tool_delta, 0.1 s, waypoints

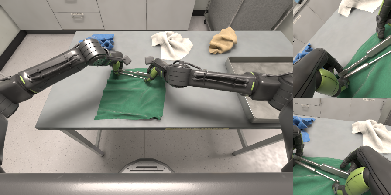R 6 490 423, -52 84 14, 17 -6 98, 24, tips 15 20 124, 15 74 126, 7 44 75, -10 40 66, -21 39 59. L -125 492 446, 0 100 0, -25 0 -97, 0, tips 16 -36 123, 16 -57 125, 7 -45 64, -10 -42 57, -22 -41 52. Base. Head 0 58. Camera 1327, 0 85 53, 100 0 0

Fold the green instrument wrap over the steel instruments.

R500500500500500500492t500505500i500494500m500500500r500500499l500500500 L499500500500500501500t500496499i501504499m500500500r501501500l500500500 B500499500 E499498
